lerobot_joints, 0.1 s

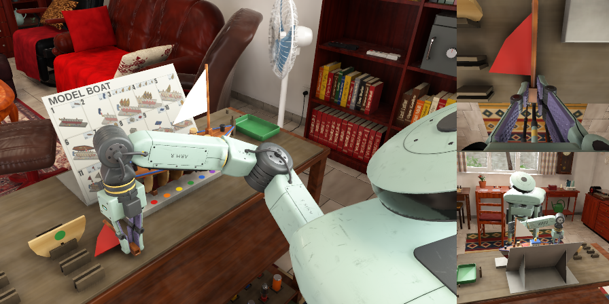R joints 2 108 -72 90 -67 108 71, 563 359 36, -6 -2 -100, 41 -91 -1, 14. Torso joints 422. Base. Camera -100 396 653, 80 -33 -51, -37 -93 2
{"j1.pos": 2.1, "j2.pos": 108.3, "j3.pos": -71.9, "j4.pos": 89.8, "j5.pos": -67.4, "j6.pos": 108.1, "j7.pos": 70.6, "grip.pos": 12, "t1.pos": 421.7, "forward.pos": 0.0, "left.pos": 0.0, "turn_left.pos": 0.0}

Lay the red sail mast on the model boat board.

{"j1.pos": 2.2, "j2.pos": 107.8, "j3.pos": -72.2, "j4.pos": 90.4, "j5.pos": -67.7, "j6.pos": 107.6, "j7.pos": 70.8, "grip.pos": 9, "t1.pos": 421.7, "forward.pos": 0.0, "left.pos": -0.2, "turn_left.pos": 0.0}
